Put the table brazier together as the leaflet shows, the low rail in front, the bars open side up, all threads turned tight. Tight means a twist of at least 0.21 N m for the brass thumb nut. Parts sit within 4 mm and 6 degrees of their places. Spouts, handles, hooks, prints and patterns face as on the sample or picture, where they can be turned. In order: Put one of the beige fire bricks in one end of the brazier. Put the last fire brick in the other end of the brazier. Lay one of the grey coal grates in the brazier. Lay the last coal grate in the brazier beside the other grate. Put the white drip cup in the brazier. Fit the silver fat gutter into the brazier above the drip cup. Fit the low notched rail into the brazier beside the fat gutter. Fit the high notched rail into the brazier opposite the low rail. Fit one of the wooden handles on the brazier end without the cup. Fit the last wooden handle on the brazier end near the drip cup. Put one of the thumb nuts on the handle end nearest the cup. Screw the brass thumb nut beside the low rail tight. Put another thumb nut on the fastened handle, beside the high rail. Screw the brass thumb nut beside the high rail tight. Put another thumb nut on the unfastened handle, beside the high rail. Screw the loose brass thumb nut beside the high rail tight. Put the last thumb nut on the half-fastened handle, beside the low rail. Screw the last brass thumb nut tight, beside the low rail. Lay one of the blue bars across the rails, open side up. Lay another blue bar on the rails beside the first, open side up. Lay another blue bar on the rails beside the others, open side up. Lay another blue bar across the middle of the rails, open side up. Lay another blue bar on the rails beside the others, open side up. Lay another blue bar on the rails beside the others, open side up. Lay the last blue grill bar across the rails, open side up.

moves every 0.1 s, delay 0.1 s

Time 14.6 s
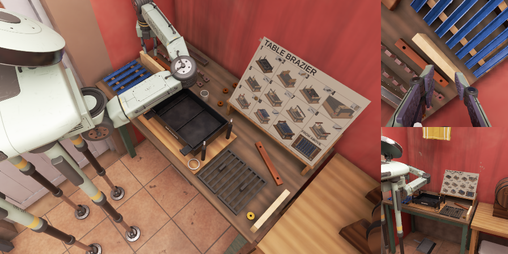C558 R453722499500600500400500499036e495680422

R500502500500480500500
R500502500500480500500e500504502
R500502500500479500500
R499502500500480500500
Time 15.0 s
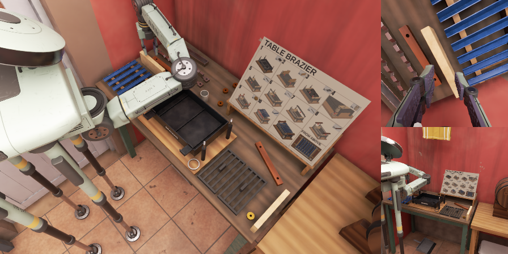C558 R453723500500600500405500470036e495682422

R498501501500484500500e498542514
R499500500
R501503500
hold
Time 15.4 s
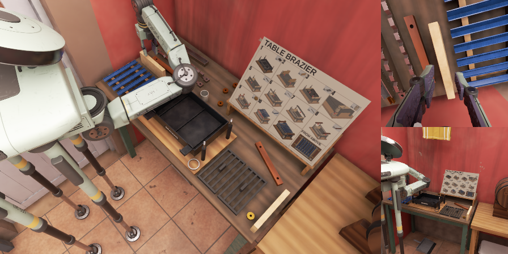C558 R453723500500600500412500453036e495693426

hold
hold
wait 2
R500499500500523500500
R500499500500546500500e501474493
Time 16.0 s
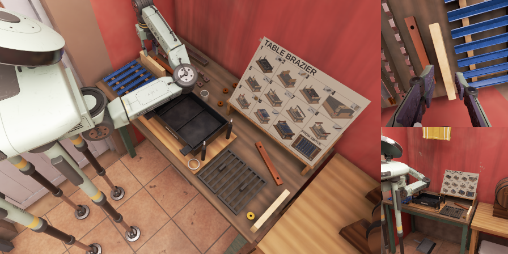C558 R453724500500600500412500453036e495693425

R500500500500559500500e500446485
R501500499500559500500e498445484
R500499499500559500500e497465489
R500500500500558501500e497481495
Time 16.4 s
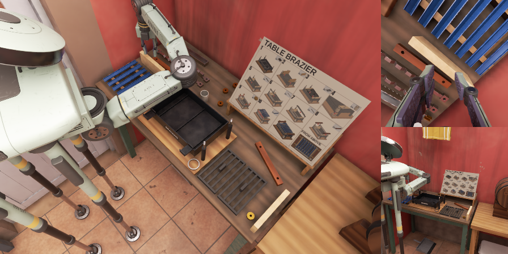C558 R453723499501600500403501523036e494678421

R500500501500559501500
R500500500500559500500
R500500500500558500500
R500500500500559500500
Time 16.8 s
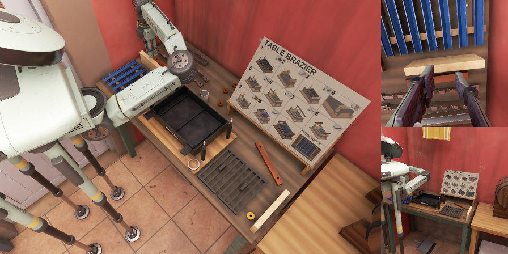C558 R453723500500600499451500587036e493672420

R501500500500560500500e497486496
R500500500500559500500e498491497
R500500500500558500500e500498498
R500500500500554500500
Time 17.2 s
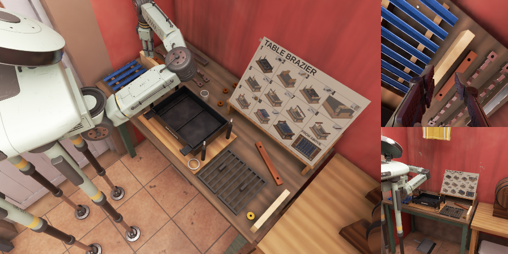C558 R453723500500600500532500595036e492668418

R500500500500536500500
R500500500500515500500
hold
hold
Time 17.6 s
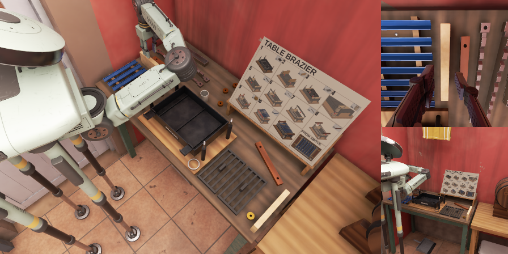C558 R453723499500600500575500566036e492667418

hold
hold
R500506499
R500511499
R501513499
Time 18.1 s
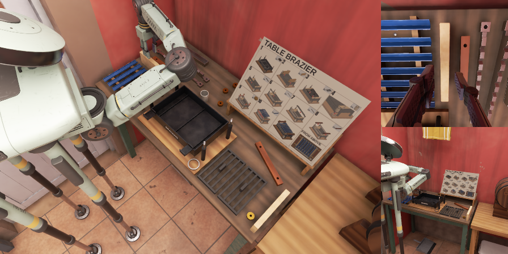C558 R453725499500600500575500566036e492667418

R500510500
R500506500
hold
hold
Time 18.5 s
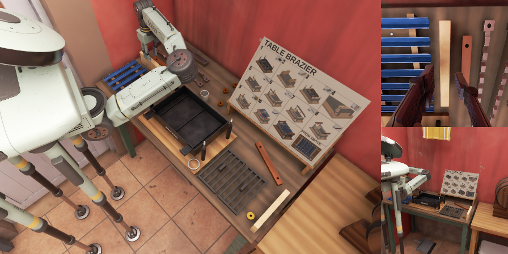C558 R453729499500600500575500566036e493670418

hold
R500509500
R500518500500499499500e501505502
R500522500e501506502
R500519500e501506502
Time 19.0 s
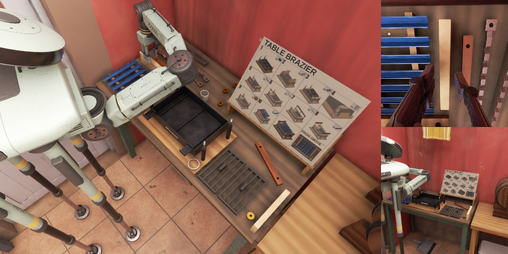C558 R453732499500600500575500566036e494671418

R500515500
R500511500
R500506500
R500502500
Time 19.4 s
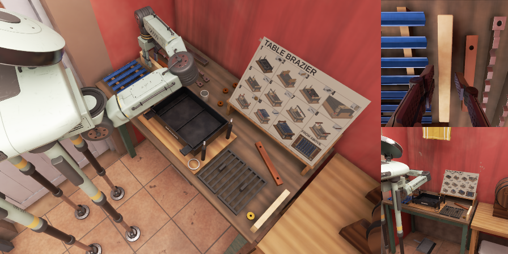C558 R453738499500600500575500567036e494674419

hold
R500500500500500500476
R500500500
hold
hold
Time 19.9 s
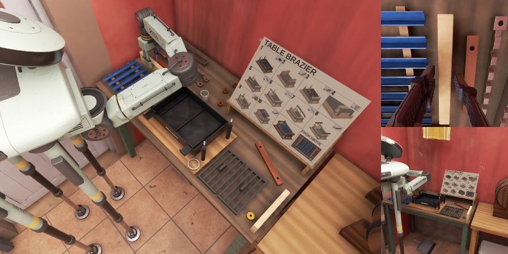C558 R453739499500600500575500567033e494674419

hold
hold
hold
hold
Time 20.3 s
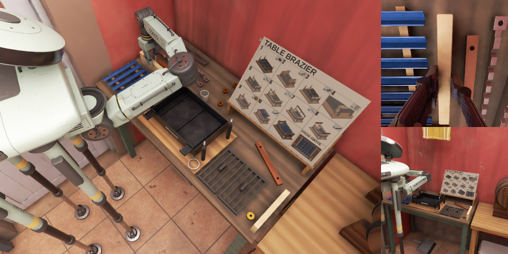C558 R453739499500600500575500567020e494674419

hold
hold
R500491500
R501481498500501500500
R503470493500506500500e499483490
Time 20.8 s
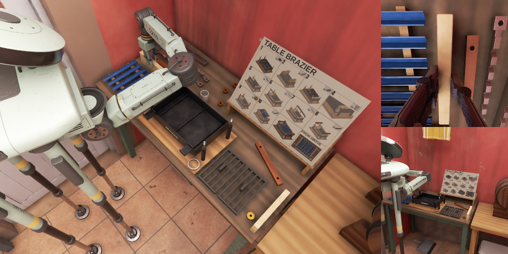C558 R453739499500600500575500567020e494674419

R505464485500511500500e501481483
R508466478500515500500e507493478
R510472474500518500500e510499474
R512477472500519500500e508494472
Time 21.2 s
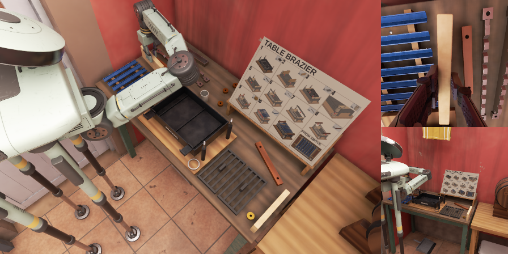C558 R455727495500600500581500559020e495669413

R511477472500520500500e504486470
R511476471500520500500e502484469
R511477471499520500500
R511477473499519500500e504496473
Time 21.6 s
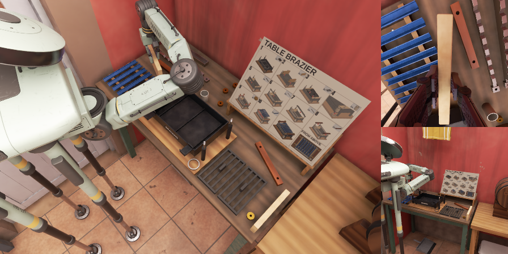C558 R460717482500600500595500531020e497665401

R511477473500519500500e505502474
R511477472500520500500e502496471
R511477471500520500500e498489469
R511476472500520500500e496486468
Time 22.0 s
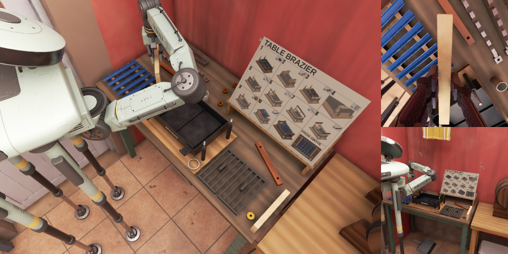C558 R464708471500600500600500504020e499663389

R511478472500519500500e494487469
R512478472499520500500e493487467
R511479471499520500500e491488468
R511484472500520500500e491490468
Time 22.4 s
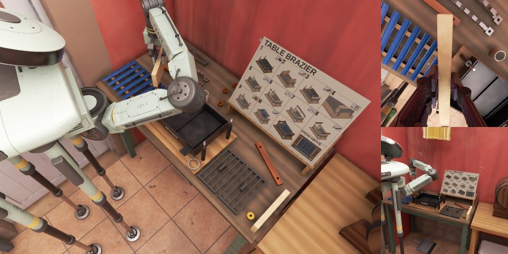C558 R469699459500600500597500475020e496658375

R511490472500520500500e491493467
R511495472500520500500e491496467
R511498472500519500500e491498468
R510500473499519500500e491499469
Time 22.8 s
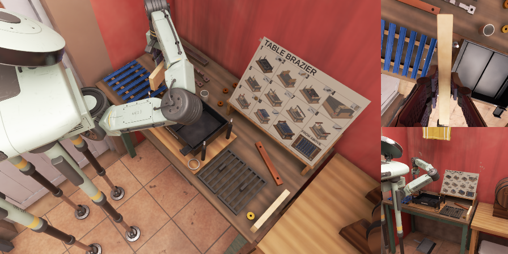C558 R473695448500600500586500449020e493655362

R510503475499517500500e491500472
R508516480500514500500e493505476
R506528485500510500500e497510479
R503535491500506500500e501513487
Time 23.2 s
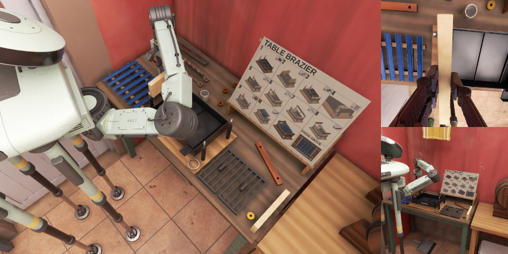C558 R477698438500600500571500430020e489656350

R501532496e503512493
R500525499e504509497
R500517500500500500500e503506499
R500508500
